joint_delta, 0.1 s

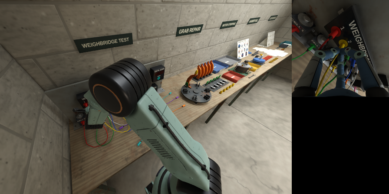R joints -31 32 112 47 -42 34, 616 241 1058, 91 0 -41, 20 -87 45, 2, tips 0 -9 147, 5 3 144, -9 6 147. Torso joints 310. Base. Camera 38 166 1567, 62 -38 -69, -52 -85 0

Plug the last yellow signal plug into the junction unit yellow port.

R498537508433396569498t500508496i495497497m509494495 B500500500
